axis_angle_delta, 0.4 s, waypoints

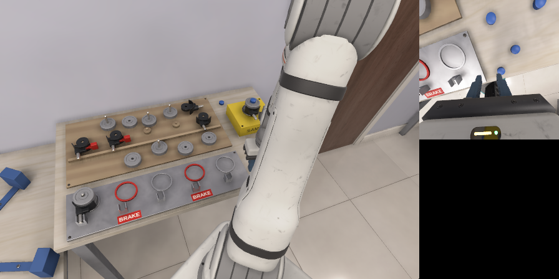R 205 -312 938, 0 1 -100, -65 -76 -1, 33. Base. Camera 50 155 1594, 39 -52 -76, -74 -66 6

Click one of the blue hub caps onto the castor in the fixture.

position: -1.8 -2.3 -1.9; rotation: -0.67 0.73 0.13 0.5
base: 0.0 0.0 0.0
